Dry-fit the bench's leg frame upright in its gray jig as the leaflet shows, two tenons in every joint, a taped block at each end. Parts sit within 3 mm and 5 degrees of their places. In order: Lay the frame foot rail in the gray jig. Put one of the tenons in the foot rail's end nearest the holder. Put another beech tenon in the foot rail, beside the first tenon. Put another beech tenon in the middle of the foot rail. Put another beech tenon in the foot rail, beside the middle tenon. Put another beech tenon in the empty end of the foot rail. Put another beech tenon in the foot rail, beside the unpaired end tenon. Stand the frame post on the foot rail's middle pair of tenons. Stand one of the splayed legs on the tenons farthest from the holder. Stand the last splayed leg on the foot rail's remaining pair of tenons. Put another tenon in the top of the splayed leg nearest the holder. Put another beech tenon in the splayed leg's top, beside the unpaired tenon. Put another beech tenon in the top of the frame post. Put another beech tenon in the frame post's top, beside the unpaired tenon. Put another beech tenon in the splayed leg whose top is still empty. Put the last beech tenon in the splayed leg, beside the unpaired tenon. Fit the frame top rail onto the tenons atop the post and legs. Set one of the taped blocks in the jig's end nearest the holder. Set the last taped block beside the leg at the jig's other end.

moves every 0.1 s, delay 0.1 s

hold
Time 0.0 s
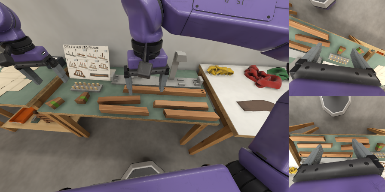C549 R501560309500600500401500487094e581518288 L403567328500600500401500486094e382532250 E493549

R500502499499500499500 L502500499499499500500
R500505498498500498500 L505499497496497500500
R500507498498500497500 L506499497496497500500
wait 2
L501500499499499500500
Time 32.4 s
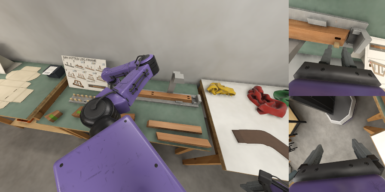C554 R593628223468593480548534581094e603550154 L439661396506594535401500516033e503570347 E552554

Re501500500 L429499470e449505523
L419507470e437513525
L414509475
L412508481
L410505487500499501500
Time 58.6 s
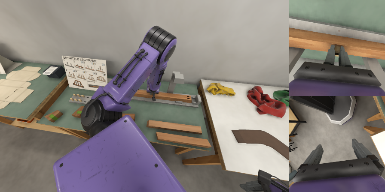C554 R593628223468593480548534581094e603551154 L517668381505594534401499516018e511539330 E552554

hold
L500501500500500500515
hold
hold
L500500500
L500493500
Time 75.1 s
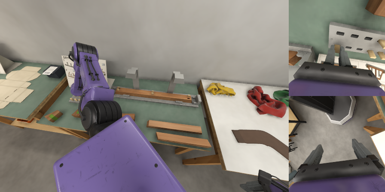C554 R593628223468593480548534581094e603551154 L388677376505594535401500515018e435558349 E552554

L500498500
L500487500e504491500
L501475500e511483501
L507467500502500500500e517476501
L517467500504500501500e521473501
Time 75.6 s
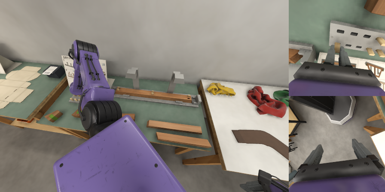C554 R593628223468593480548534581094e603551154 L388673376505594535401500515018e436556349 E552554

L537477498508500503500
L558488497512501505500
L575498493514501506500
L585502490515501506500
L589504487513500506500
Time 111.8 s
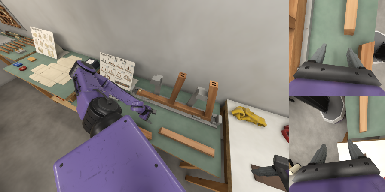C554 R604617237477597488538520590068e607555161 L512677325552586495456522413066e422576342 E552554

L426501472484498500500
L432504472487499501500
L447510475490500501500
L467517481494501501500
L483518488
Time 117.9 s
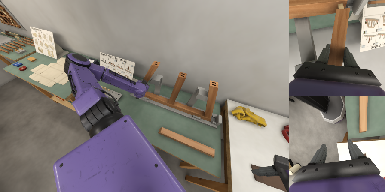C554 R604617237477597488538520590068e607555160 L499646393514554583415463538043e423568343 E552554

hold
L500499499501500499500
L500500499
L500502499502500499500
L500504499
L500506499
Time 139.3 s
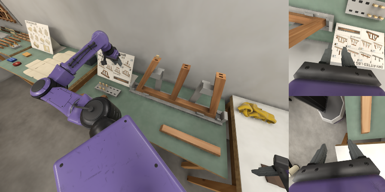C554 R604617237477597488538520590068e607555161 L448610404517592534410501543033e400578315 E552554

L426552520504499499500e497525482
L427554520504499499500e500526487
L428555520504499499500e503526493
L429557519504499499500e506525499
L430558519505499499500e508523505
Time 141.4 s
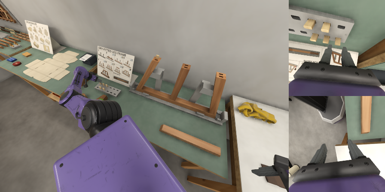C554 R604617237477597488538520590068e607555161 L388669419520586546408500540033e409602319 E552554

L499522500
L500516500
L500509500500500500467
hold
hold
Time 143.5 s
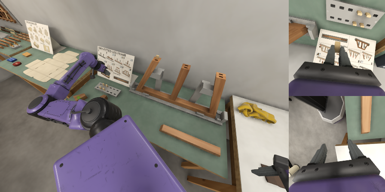C554 R604617237477597488538520590068e607555161 L426631404522589540409503542018e396588300 E552554

L572450476
L572450477
L573450478500501500500
L573450480501500500500
L573450481
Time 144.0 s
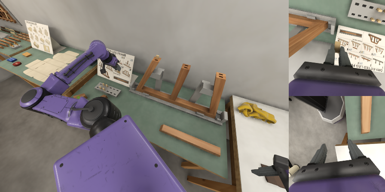C554 R604617237477597488538520590068e607555161 L454612395522589539410504543018e396580305 E552554

L574450483502500500500
L574451485502500500500
L574451487503500500500
L575452488503499500500
L575453490503499500500
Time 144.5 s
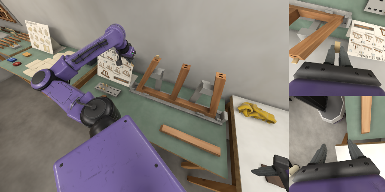C554 R604617237477597488538520590068e607555161 L482592389521589541409502542018e404571323 E552554

L572457492503499500500
L568462494503499500500
L558473495503499500500
L548484497
L532499498
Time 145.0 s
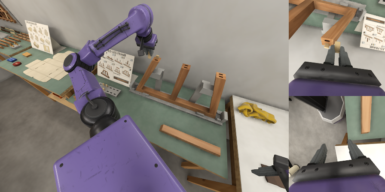C554 R604617237477597488538520590068e607555161 L509577386520587544409500541018e426568345 E552554

L518510499502500499500
L507512500
hold
hold
hold
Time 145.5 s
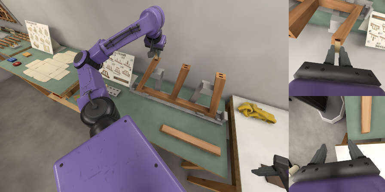C554 R604617237477597488538520590068e607555161 L517578386520586547409500541018e432568349 E552554

hold
hold
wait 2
L500501500500501500500
L501503500500502500500
L501505500
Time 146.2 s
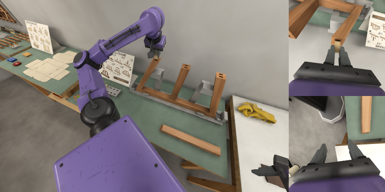C554 R604617237477597488538520590068e607555161 L517578386521586547409500541018e432568349 E552554

L501507500
L500507500
L500507500
L500507500
L500508500
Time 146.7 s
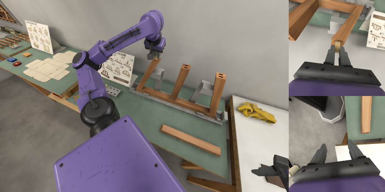C554 R604617237477597488538520590068e607555161 L518581386521586546409500542018e431569348 E552554

L500508500
L500508500
L500508500
L500508500
L500508500
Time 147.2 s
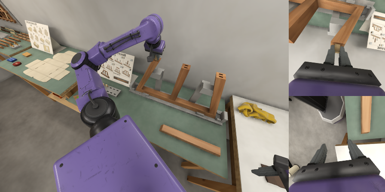C554 R604617237477597488538520590068e607555161 L518584386521586546410500543018e430569348 E552554

L500506500
hold
hold
hold
L500502500500500500514
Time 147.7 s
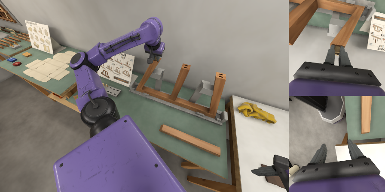C554 R604617237477597488538520590068e607555161 L518586386521586547409500542018e429569347 E552554

hold
L500501500
hold
L500496500
L500485500
L497474501
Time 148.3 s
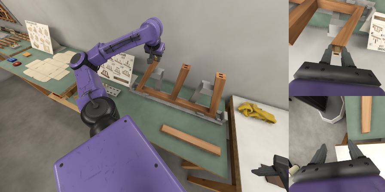C554 R604617237477597488538520590068e607555161 L518586386521586547409499542032e429569347 E552554

L488470502499500501500
L474477505498500501500
L455495509496500502500
L439514514495500502500
L429530516494499503500
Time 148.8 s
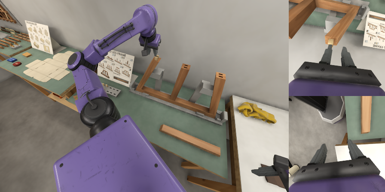C554 R603617237477597488538520590068e607555161 L509578388520587545410499543032e427568346 E552554

L426541516495499503500
L427548515495499503500
L430552514496500502500e458505450
L431554514496500502500
L431555514496500502500
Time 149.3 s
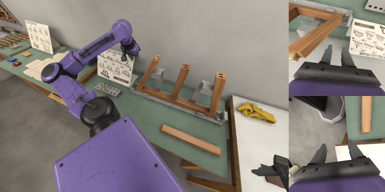C554 R604617237477597488538520590068e607555161 L482595394517591539409499542032e408570329 E552554

L431556514
L431556513497499501500
L432557512497499501500
L432557511
L432557510498499502500
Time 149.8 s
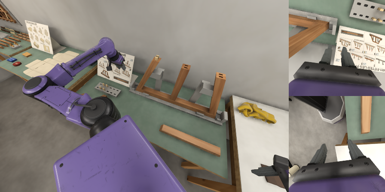C554 R604617237477597488538520590068e607555161 L455616399516593535409500542032e399574313 E552554

L431556510
L431556509498499501500
L430555509e498519488
L429554508499500501500e500521492
L428552507499500501500e502523495
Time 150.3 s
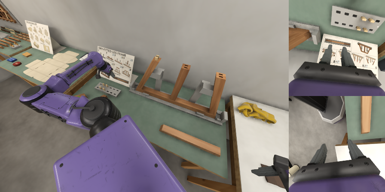C554 R604617237477597488538520590068e607555161 L429638403515594532409500541032e396579306 E552554

L427551505
L428549504
L431548502
L441544500e508522507
L459540500501499501500
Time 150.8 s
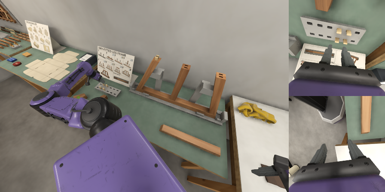C554 R604617237477597488538520590068e607555161 L401658404514594531409500541032e398588305 E552554

L476532500
L489521500
hold
hold
L500500500
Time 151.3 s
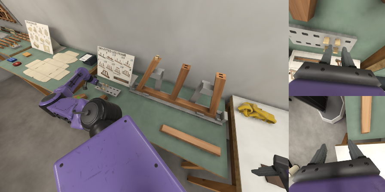C554 R604617237477597488538520590068e607555161 L393668404514594532409500541032e400593307 E552554

hold
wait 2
L500507500
L499515500500500499500
L499521500
L500522500
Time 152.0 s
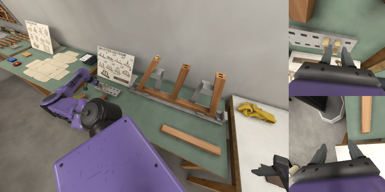C554 R604617237477597488538520590068e607555161 L392671404514594532409500541032e400594308 E552554

L500516500
L500509500500499500468
hold
hold
hold
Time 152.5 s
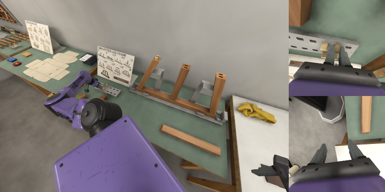C554 R604617237477597488538520590068e607555161 L392676404514594532408500540018e402596310 E552554

L500498500
L500487500e497497496
L502474500e494492493
L509462497499501499500e491486489
L520456492498502498500e489481486
L540456485496503497500e488479483
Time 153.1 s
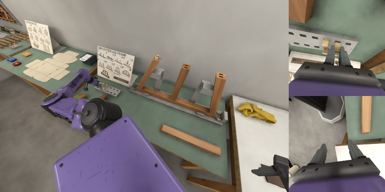C554 R604617237477597488538520590068e607555160 L393670404514594532408500540018e400594307 E552554

L558458478494504495500e489479482
L572461472493504495500e490479482
L579462469493505494500
L582463467493504494500
L583462467494504495500e495479493
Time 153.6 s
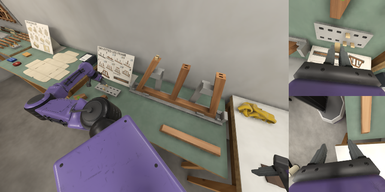C554 R604617237477597488538520590068e607555161 L413654397520595525410507543018e396586300 E552554

L582462467494503496500e497479499
L582461468495503496500e499482504
L581460469496503497500e500483508
L581459470497502497500
L580458471497502498500
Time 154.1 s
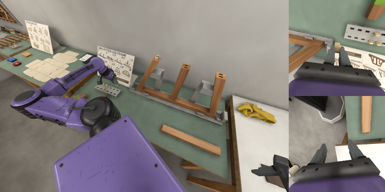C554 R604617237477597488538520590068e607555161 L445639385525595518413514546018e395578299 E552554

L580457473
L580456474498501498500
L580455476
L580454478500500499500
L579453480
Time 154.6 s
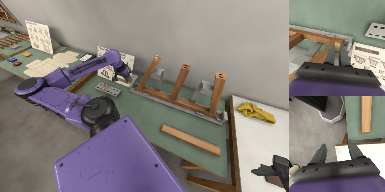C554 R604618237477597488538520590068e607555161 L476622375527595516414517547018e398571311 E552554

L579453482501500501500
L579452484501499501500
L578451487502499502500
L578451490503498502500
L579450492504498502500
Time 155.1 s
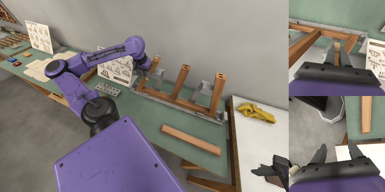C554 R604617237477597488538520590068e607555161 L506604368526595517413515547018e414569335 E552554

L579450495505497502500
L579451498505497503500
L579452502506497504500
L576455506507497504500
L571461509508496504500e587475504
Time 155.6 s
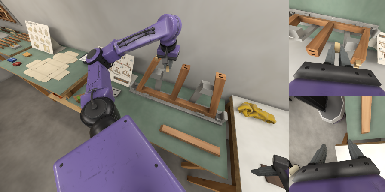C554 R604617237477597488538520590068e607555161 L536585367521595522411509544018e448567355 E552554

L561473511507496504500e573480497
L550486512506497503500e558488494
L533501510505498502500e536499496
L518512508
L506514505
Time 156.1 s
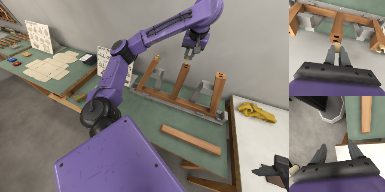C554 R603617237477597488538520590068e607555161 L559574371514594530409501541018e476559355 E552554

hold
hold
hold
hold
hold
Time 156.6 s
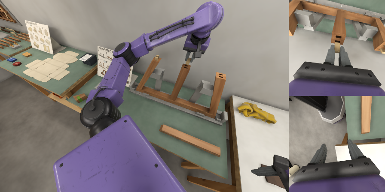C554 R604617237477597488538520590068e607555161 L561578372514594532409500541018e477562355 E552554

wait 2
L500501500
L501503500500501499500
L501505500
L501507501
L500508500
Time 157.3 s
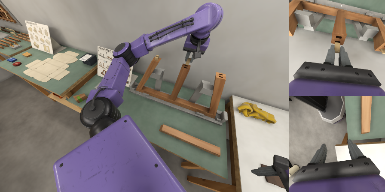C554 R604617237477597488538520590068e607555161 L561579372515594532409501541018e477562356 E552554

L500508500
L500507500
L500507500
L500508500
L500509500
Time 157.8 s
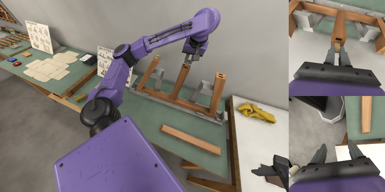C554 R604617237477597488538520590068e607555161 L561582372515594532409501542018e476564356 E552554

L500509500
L500508500
L500507500
L500507500
hold
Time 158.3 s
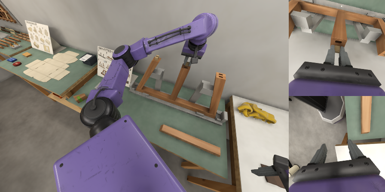C554 R604617237477597488538520590068e607555161 L561585372515594532409501542018e476565356 E552554

hold
hold
hold
L500502500499500501515
hold
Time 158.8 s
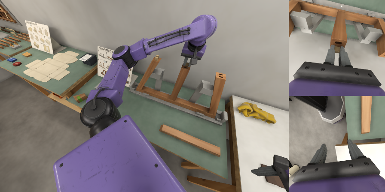C554 R604617237477597488538520590068e607555161 L562586372515594532409501542018e475566356 E552554

hold
hold
L500496500e501503500
L500485500
L497477499
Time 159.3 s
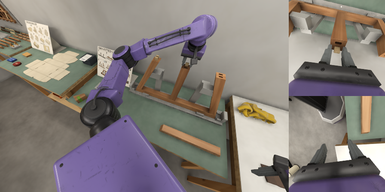C554 R604617237477597488538520590068e607555161 L561586372515594531409501542033e476566356 E552554

L488478496
L474488492499499500500
L454505489e454503503
L436522488497498499500e436515502
L425535490497497500500
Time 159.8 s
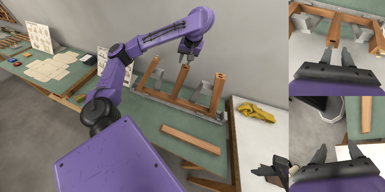C554 R603618237477597488538520590068e607555161 L553581370515594531409501541033e470563356 E552554

L419542494497497500500
L418546498497497500500
L418547502497498500500
L418547506497498501500
L418547511
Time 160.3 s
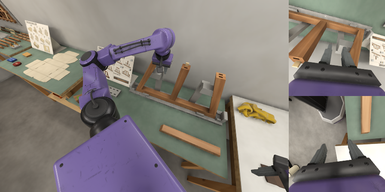C554 R604617237477597488538520590068e607555161 L523598368515595528408504538033e438570351 E552554

L418546515498498501500
L419545519
L420543522
L420542525499499500500
L420541529
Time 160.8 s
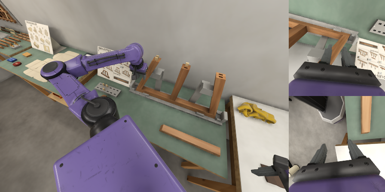C554 R604617237477597488538520590068e607555161 L492615375514595526407504536033e409569330 E552554

L421540532
L421539534
L421538536
L421538537501500501500
L422537538502501501500
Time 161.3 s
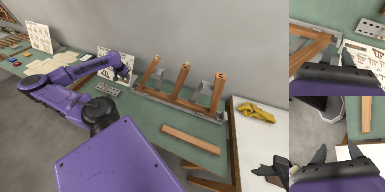C554 R604617237477597488538520590068e607555161 L461631388514596526407504536033e398571312 E552554

L422537538
L422536538502501501500e500518498
L421536538503501501500
L422536538503502501500
L422537537503502501500
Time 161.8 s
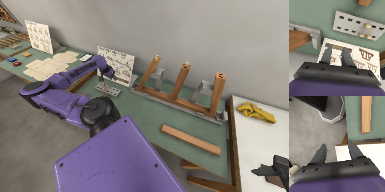C554 R604617237477597488538520590068e607555161 L431645402514595527407503537033e397576309 E552554

L424539534504502501500
L427541530504502501500e514525522
L436542524504502501500
L454540516
L472534510
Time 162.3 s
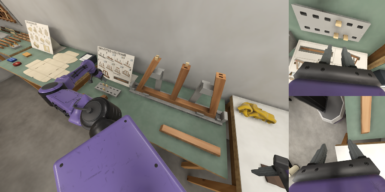C554 R604617237477597488538520590068e607555161 L402661413515594530408502540033e401585316 E552554

L487522505
hold
L499503501501500501500
hold
hold
